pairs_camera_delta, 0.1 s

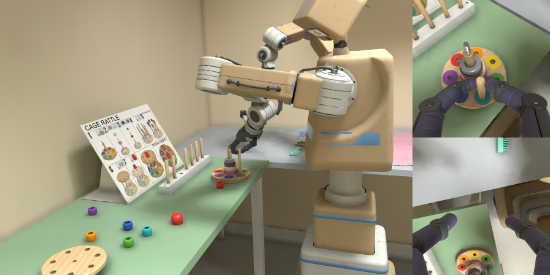R 267 -112 1584, 7 97 24, 79 10 -61, 60, tips 0 -38 146, 0 38 146. L 122 48 1352, -22 54 81, 92 -15 35, 7, tips 0 11 146, 0 -12 146. Base. Camera 495, -7 -97 -24

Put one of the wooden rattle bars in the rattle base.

R: position x=+0 y=+0 z=+0 grip=+1 thumb thumb_x=+0 thumb_y=+0 thumb_z=+0 index index_x=+0 index_y=+0 index_z=+0 | L: position x=+0 y=+0 z=+0 grip=+2 thumb thumb_x=+0 thumb_y=+2 thumb_z=+0 index index_x=+0 index_y=-2 index_z=+0 | base forward=+0 left=+0 turn_left=+0.0
